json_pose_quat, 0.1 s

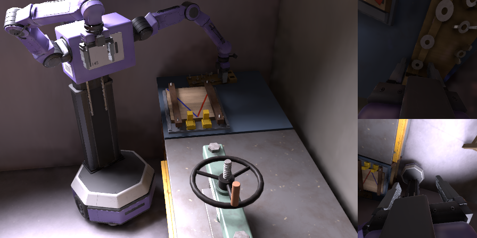R 470 -186 549, 0 0 -100, 0 -100 0, 94. L 171 744 31, 0 0 -100, -95 30 0, 56. Base. Camera 1719 -731 1197, -66 49 -57, 60 80 -1
{"right": {"position": [0.470, -0.186, 0.549], "rotation": [0.000, 1.000, 0.000, 0.000], "gripper": 0.094}, "left": {"position": [0.171, 0.744, 0.031], "rotation": [0.002, 0.592, -0.806, 0.001], "gripper": 0.056}, "base": [0.000, 0.000, 0.000]}

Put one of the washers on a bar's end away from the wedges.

{"left": {"position": [0.171, 0.745, 0.031], "gripper": 0.016}}
